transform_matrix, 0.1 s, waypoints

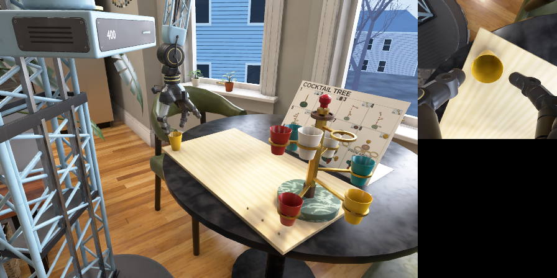R 189 422 118, 0 0 -100, 44 90 0, 67, tips 0 -46 176, 30 125 157, 0 44 178, -30 125 157. Base. Camera 452 -564 513, -11 91 -41, 99 12 -1
matrix: -0.898 0.441 0.000 0.189 0.441 0.898 -0.003 0.422 -0.001 -0.002 -1.000 0.118; gripper: 0.067; thumb: 0.000 -0.046 0.176; index: 0.030 0.125 0.157; middle: 0.000 0.044 0.178; ring: -0.030 0.125 0.157
base: 0.000 0.000 0.000

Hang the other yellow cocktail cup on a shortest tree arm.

matrix: -0.898 0.439 -0.002 0.187 0.439 0.898 0.003 0.423 0.003 0.002 -1.000 0.086; index: 0.030 0.126 0.156; middle: 0.000 0.043 0.178; ring: -0.030 0.126 0.156
base: 0.000 -0.001 0.000
